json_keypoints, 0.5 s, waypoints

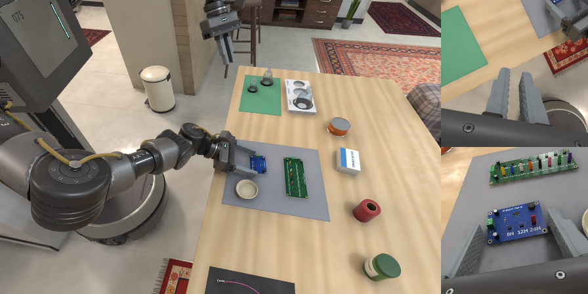R 717 -244 14, 90 -7 -42, -8 -100 0, 76. L 646 3 222, 28 -34 -90, -76 -65 1, 13. Camera 608 -630 536, 2 65 -76, 100 -2 1
{"right": {"points": [608.5, -234.7, 65.2, 720.8, -195.9, 14.5, 712.8, -291.2, 14.2]}, "left": {"points": [612.6, 43.3, 330.3, 633.2, -8.1, 222.5, 658.4, 13.4, 222.2]}}

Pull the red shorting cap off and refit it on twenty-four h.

{"right": {"points": [606.9, -234.3, 73.5, 719.8, -188.4, 22.8, 710.6, -297.9, 22.6]}, "left": {"points": [612.6, 43.3, 330.2, 633.2, -8.1, 222.5, 658.4, 13.5, 222.1]}}
